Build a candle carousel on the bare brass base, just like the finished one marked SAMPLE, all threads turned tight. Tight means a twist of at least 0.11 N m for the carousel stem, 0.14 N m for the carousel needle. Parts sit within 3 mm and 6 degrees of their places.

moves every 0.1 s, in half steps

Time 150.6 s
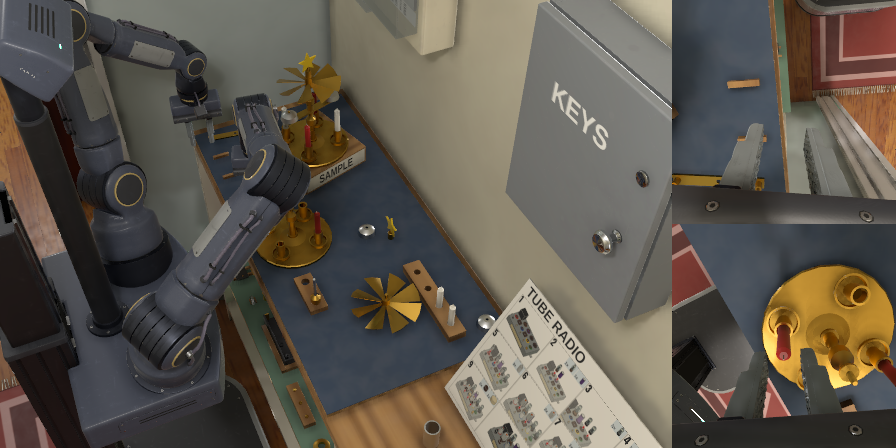C547 R450811569500600500600500505026e467731495 L411814617500600499403500476032e362708578

R514480488
R532492478
R549498467
R566502455
R578504448
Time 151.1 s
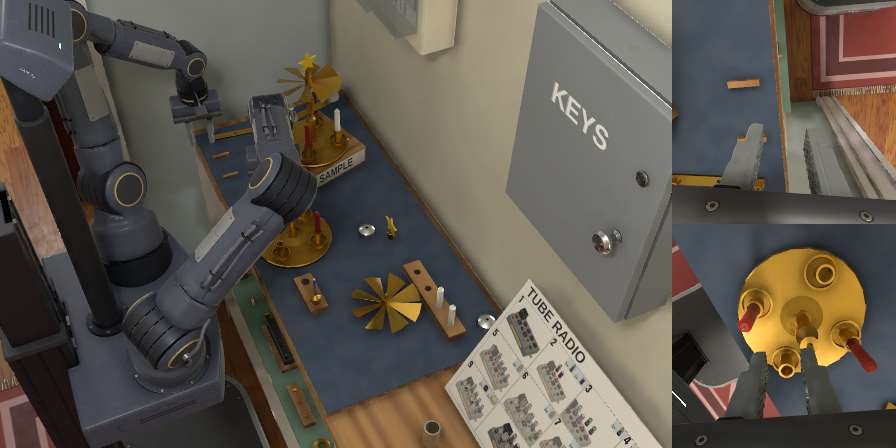C547 R460808562500600500600500505026e470730487 L411814617500600499403500476032e362708578

R585506443
R585508443
R587510442e523508444
R588510440
R588510440
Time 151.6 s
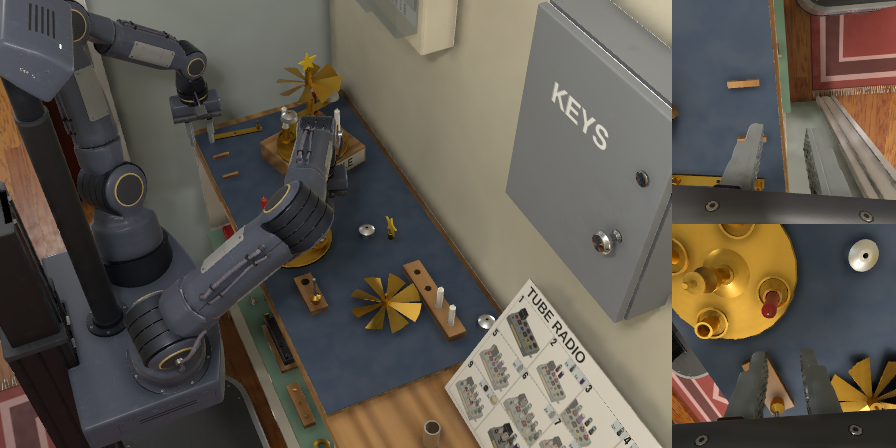C547 R482809548500600500600500505026e477732471 L411814617500600499403500476032e362708578

R585510443
R588510443
R587510445
R587510442
R585510443e518520470
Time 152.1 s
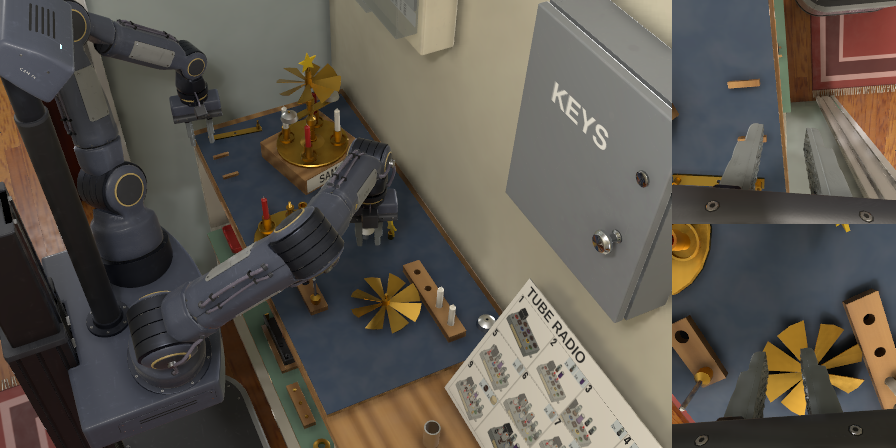C547 R509812531500600500600500505026e480735461 L411814617500600500403500476032e362708578

R587510442e521524473
R587512445
R585514443
R578514448
R570514453
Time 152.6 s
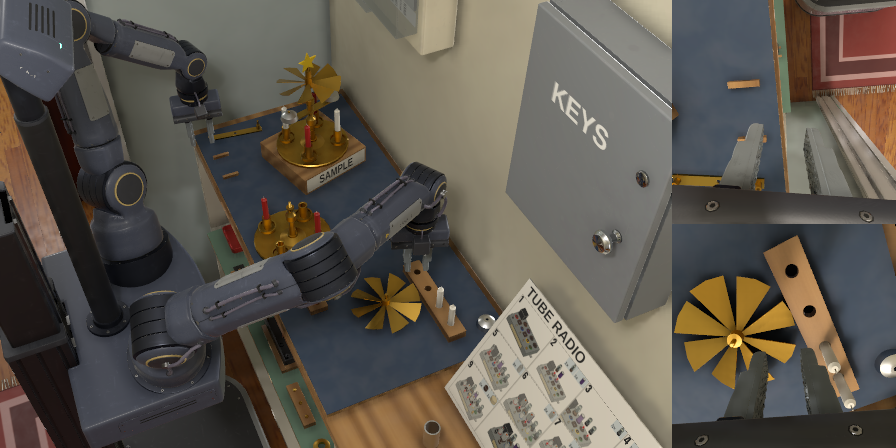C547 R532815516500600500600500505026e486742455 L411814617500600500403500476032e363708578

R556516462
R541518472
R527518481
R511512491
R503504497
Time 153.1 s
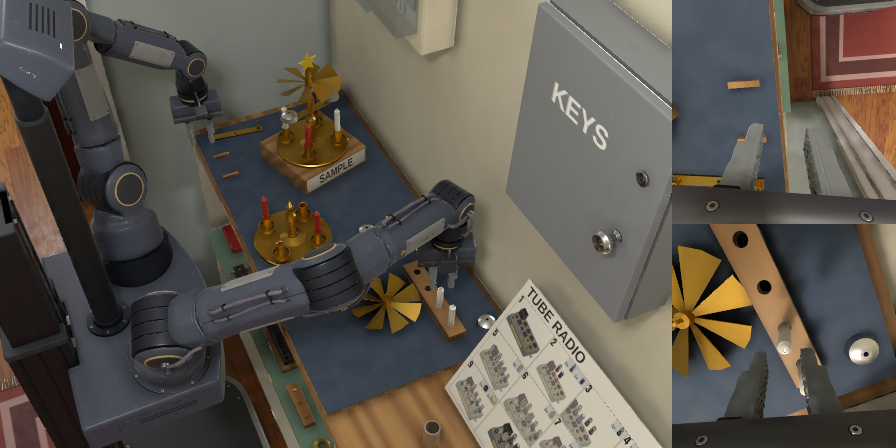C547 R543819509500600500600500505026e488747454 L411814617500600500403500476032e363708578

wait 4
R497500500
hold
hold
hold
R497516500
R496530501
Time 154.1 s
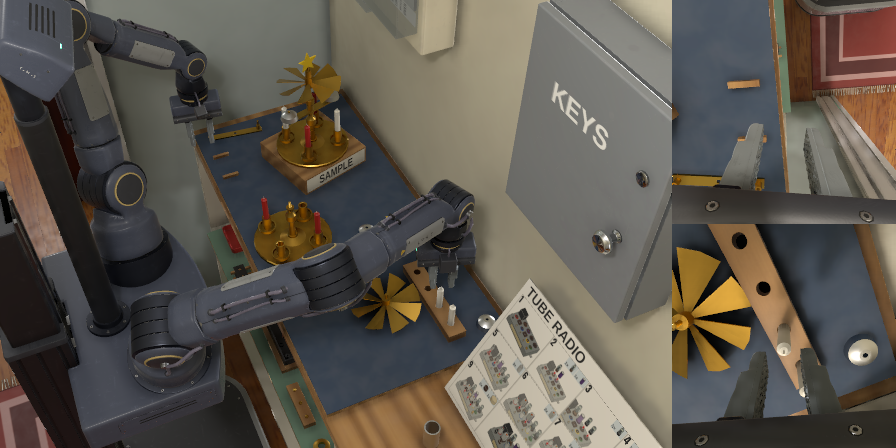C547 R543820510500600500600500505026e489748455 L411814617500600500403500476032e363708578

R497536500
R500536500501500501500
R499530499
R499522499500500500500
R497512500
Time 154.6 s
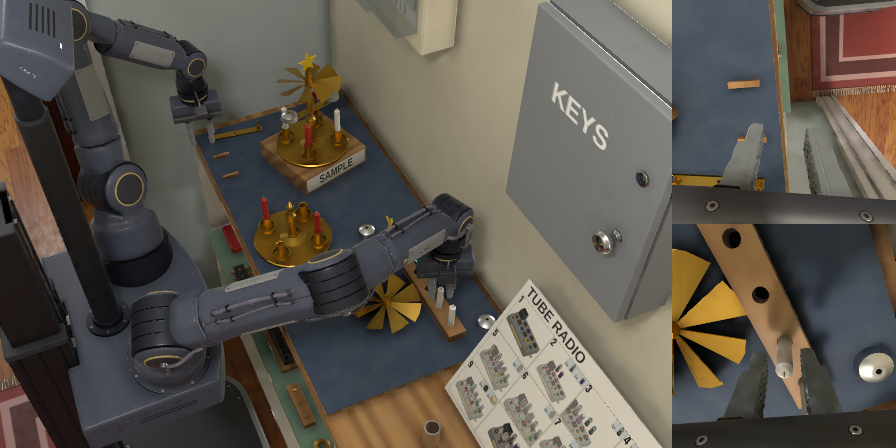C547 R543828510500600500600500505026e490751455 L411814617500600500403500476032e363708578

hold
hold
hold
R499502499500500500481
hold
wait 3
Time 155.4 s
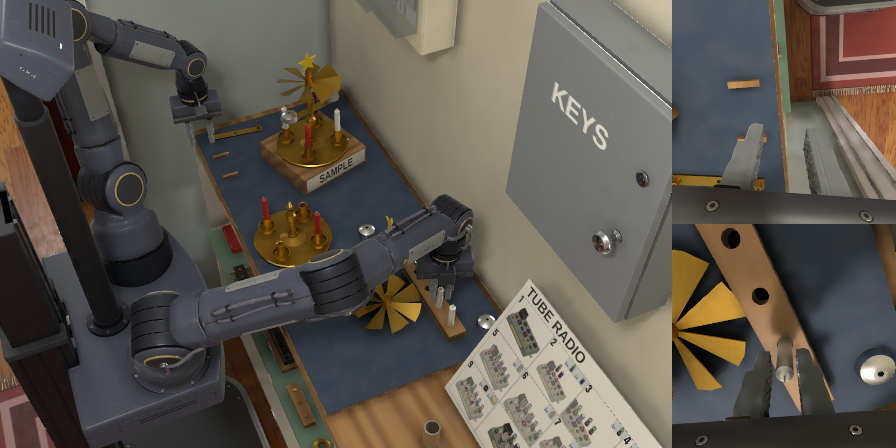C547 R543829510499600500600501505013e491751455 L411814617500600500403500476032e363708578

hold
hold
hold
R499494499
R499484499e497496497
R497478500e497494497
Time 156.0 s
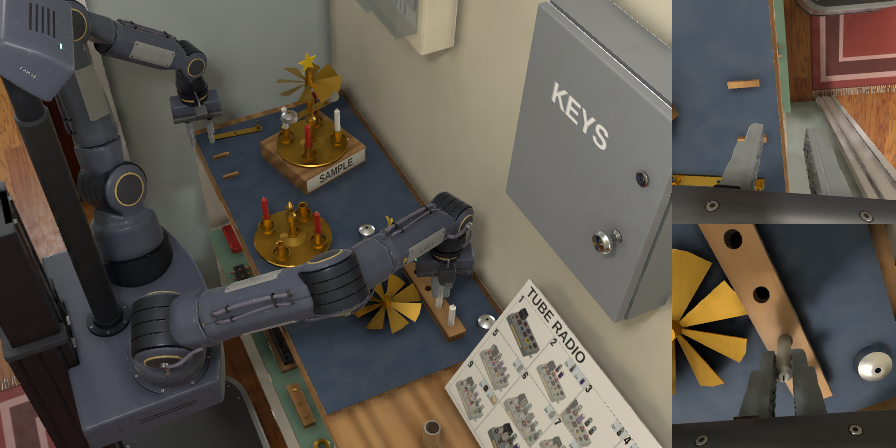C547 R543827510499600500600501505012e490751455 L411814617500600500403500476032e362708578

R499478499
R499476499
R497474500
R492474503
R483480506
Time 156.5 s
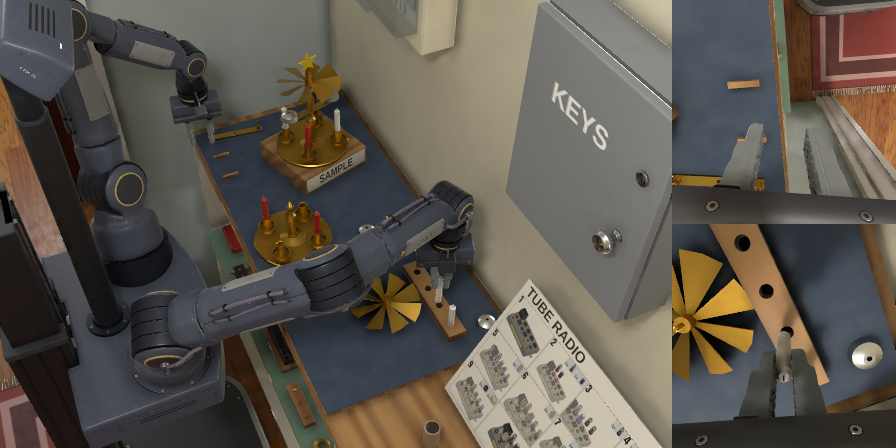C547 R542820510500600500600500505012e489748454 L411814617500600500403500476032e363708578

R465486513
R445488522
R426488531
R413490538
R405492541
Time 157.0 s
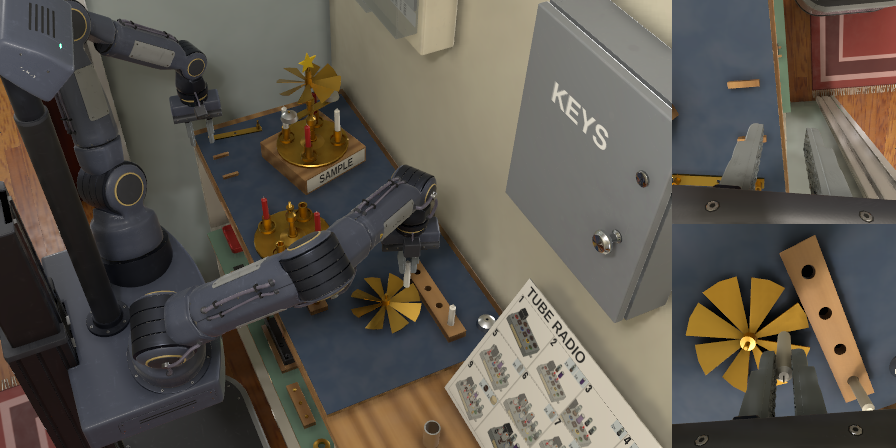C547 R523816519500600500600500505012e484740454 L411814617500600500403500476032e363708578

R400494543e479472507
R400494543
R403494543
R402494541
R402494541
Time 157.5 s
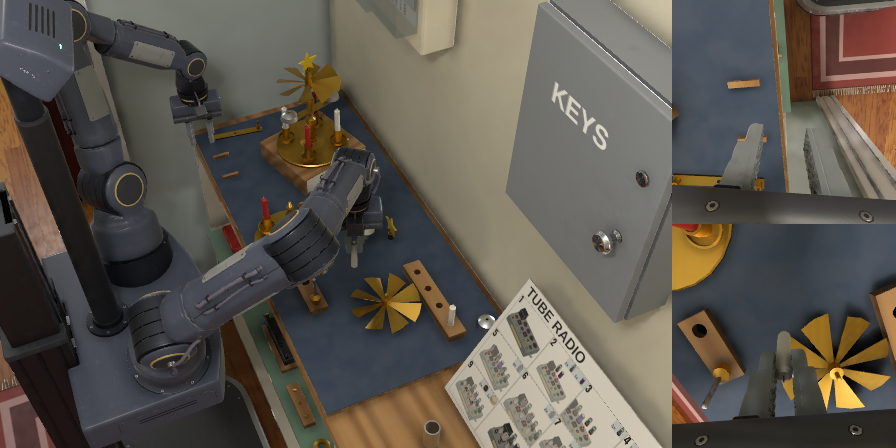C547 R496814531500600500600500505012e478732458 L411814617500600500403500476032e362708578

R400494543
R399494544
R400494543e485488536
R407496538
R417500534
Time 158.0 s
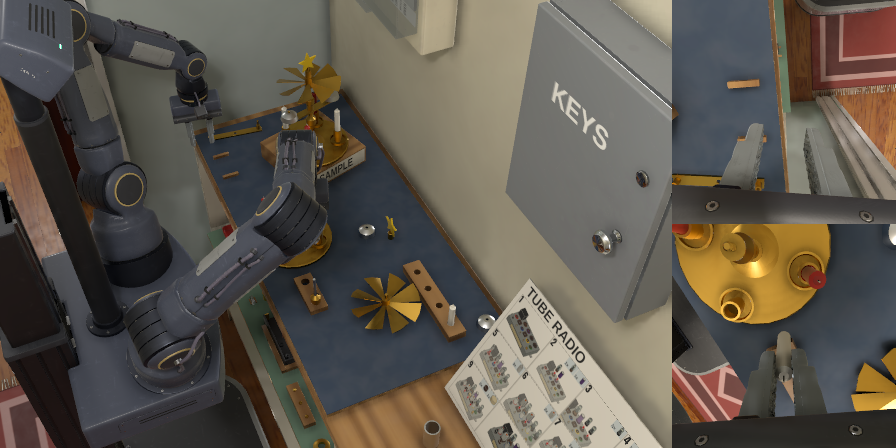C547 R470813543500600500600500505012e474728468 L411814617500600500403500476032e362708578

R427500530
R444502524
R461506515
R475506509
R489504503
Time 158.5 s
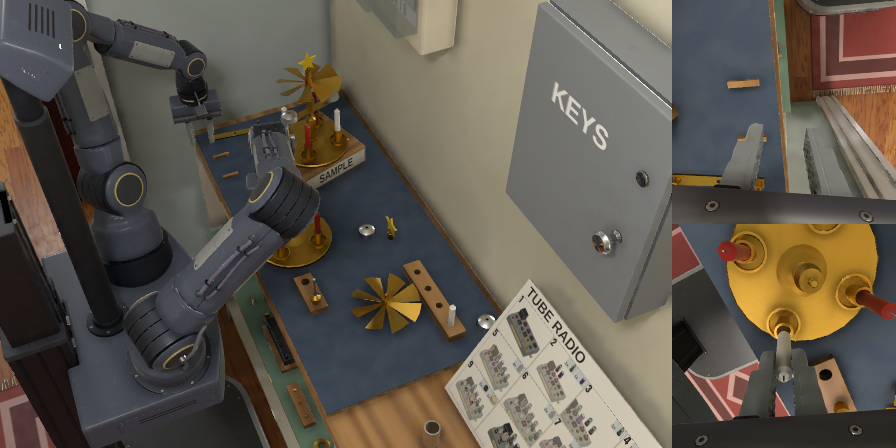C547 R458813548500600500600500505012e471727476 L411814617500600500403500476032e362708578

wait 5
R500502497
hold
hold
R499512496
R500522494
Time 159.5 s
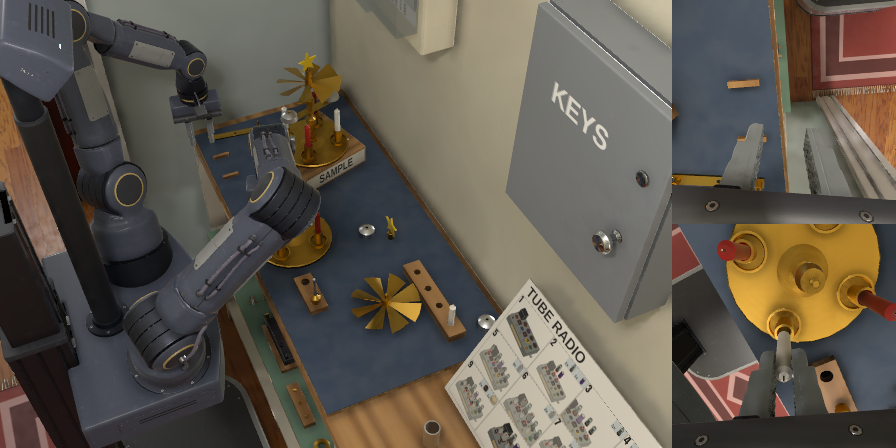C547 R458815548500600500600501505012e471727476 L411814617500600500403500476032e362708578

R500524494
R500522497
R500520497
R499518499
hold
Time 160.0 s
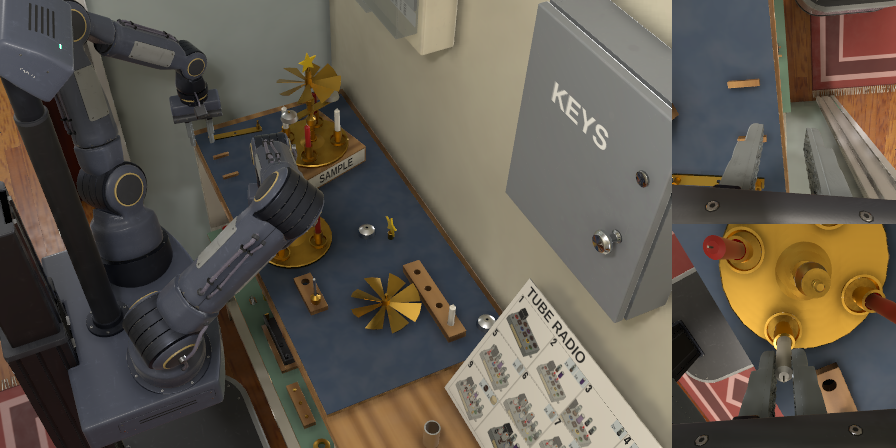C547 R459820548499600500600501505012e472729478 L411814617500600499403500476032e362708578

hold
hold
R500502497500500500514
hold
hold
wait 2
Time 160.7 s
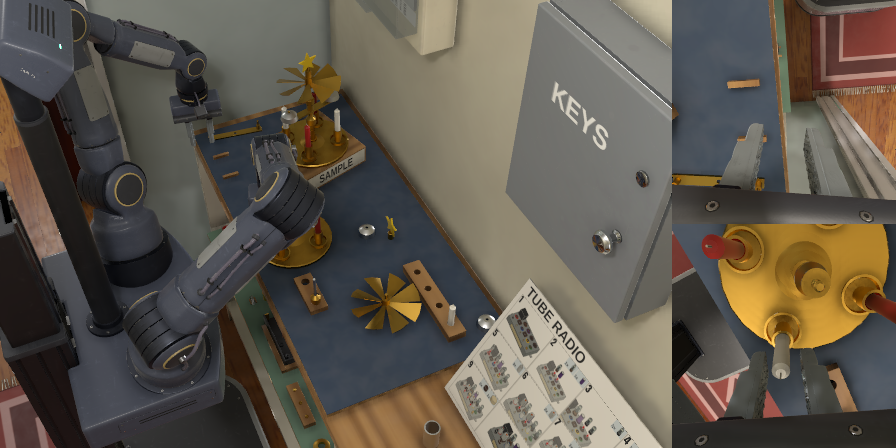C547 R459820548499600500600501505026e473729478 L411814617500600500403500476032e362708578

hold
R499492499
R499472499
R497460497
R499456499e493488485
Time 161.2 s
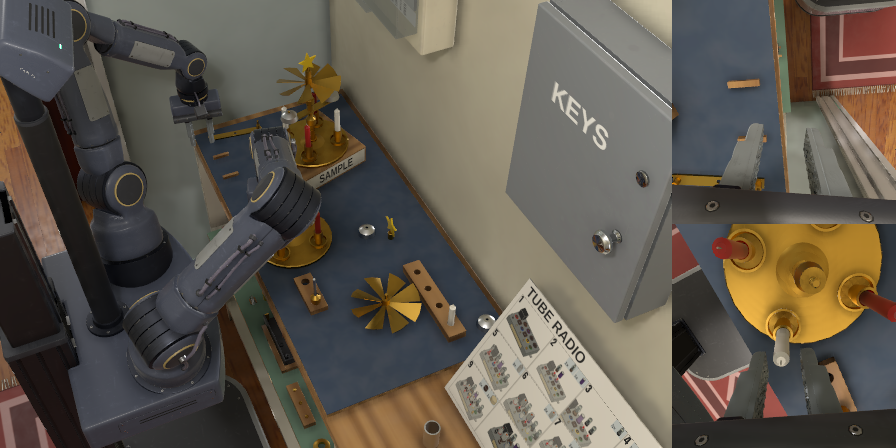C547 R459815548499600500600501505026e471727476 L411814617500600499403500476032e362708578

R504466496
R515482490497500500500
R531496480
R548500471497500500500
R566502461497500500500
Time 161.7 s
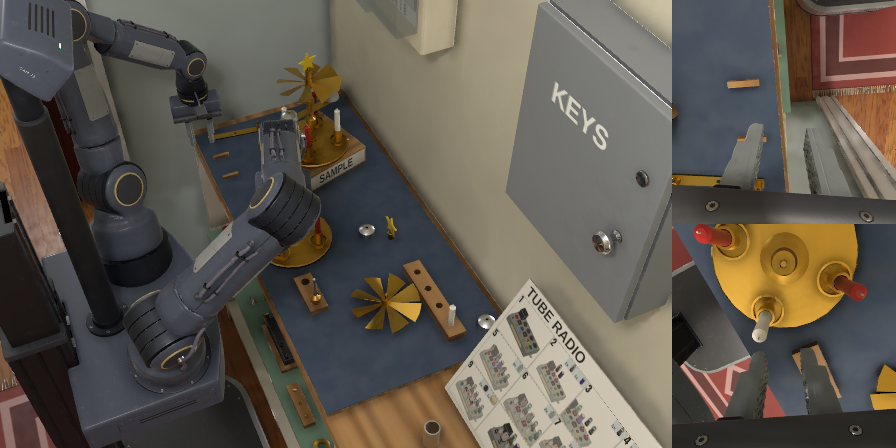C547 R464810545499600498600501505026e472726471 L411814617500600499403500476032e363708578

R581506453496500499500
R588508449496500499500
R591506446496500499500
R592508445494500500500
R591508446493500499500e516516471
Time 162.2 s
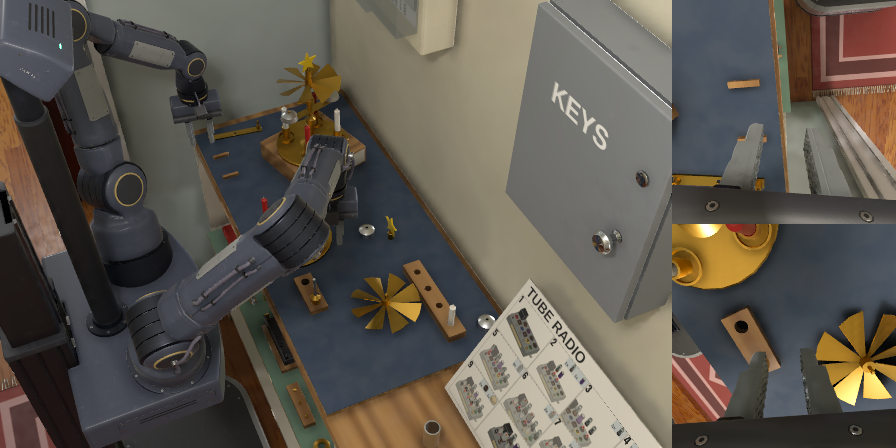C547 R487811532499600494600501505026e475729461 L411814617500600499403500476032e363708578

R592508447e517518474
R592508447496500499500e515518479
R591508446493500499500e515518484
R591508446e517520488
R588508449496500499500e517522491
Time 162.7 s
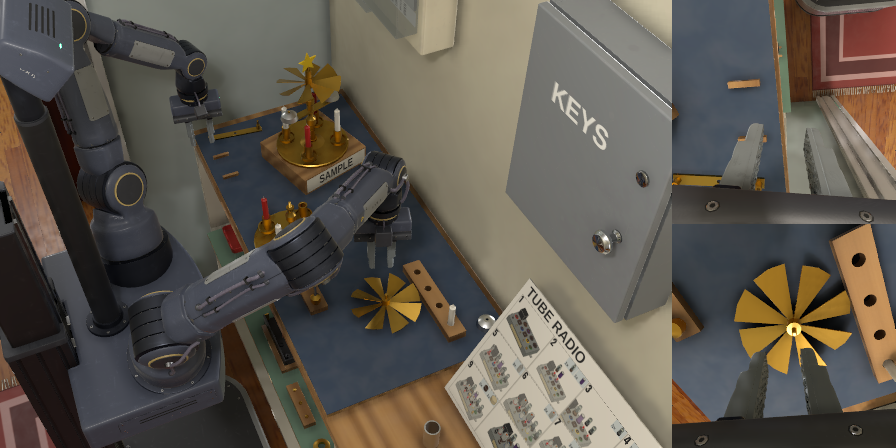C547 R515813516500599489600501505026e480735455 L411814617500600500403500476032e362708578

R591508446494500497500e520526497
R588510449494500497500
R585512452496500499500
R577512455496500499500
R564514462496500499500
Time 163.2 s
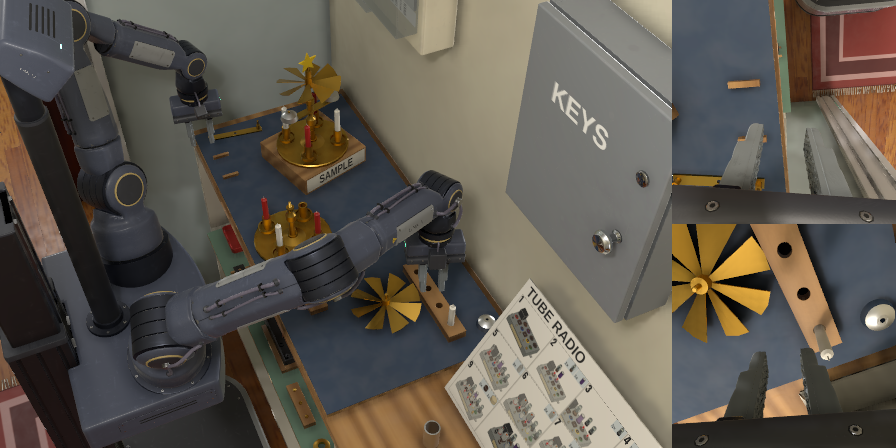C547 R539815502500599484600501505026e486743456 L411814617500600500403500476032e362708578

R550516471
R535518478499500499500
R520514486
R507506496
hold
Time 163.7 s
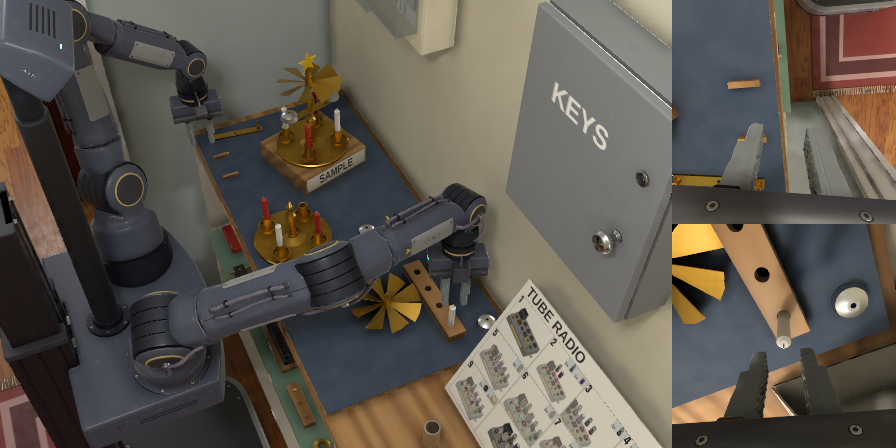C547 R548818498500599483600501505026e489748457 L411814617500600500403500476032e362708578

hold
R499502499
R497510500
R497524503499500499500
R497534503
